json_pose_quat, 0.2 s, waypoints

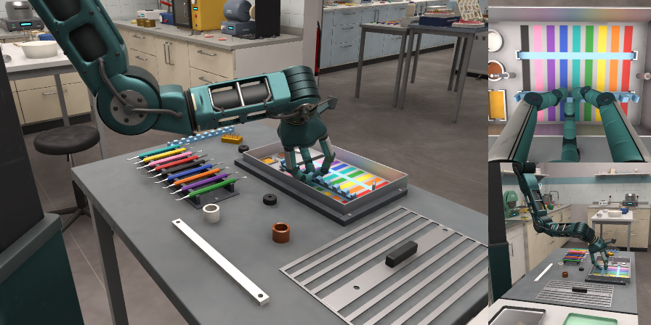R 361 -391 27, 25 -23 -94, -93 -34 -17, 9, tips 0 -12 153, 11 6 152, -13 8 153. Base. Camera -418 -412 402, 89 19 -42, 20 -98 -2
{"arm": {"position": [0.361, -0.391, 0.027], "rotation": [0.018, 0.799, -0.576, 0.171], "gripper": 0.009, "thumb": [0.000, -0.012, 0.153], "index": [0.011, 0.006, 0.152], "middle": [-0.013, 0.008, 0.153]}, "base": [0.000, 0.000, 0.000]}

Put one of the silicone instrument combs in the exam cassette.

{"arm": {"position": [0.360, -0.389, 0.025], "rotation": [0.015, 0.802, -0.578, 0.149], "gripper": 0.000, "thumb": [0.000, -0.008, 0.151], "index": [0.006, 0.006, 0.151], "middle": [-0.006, 0.003, 0.149]}}
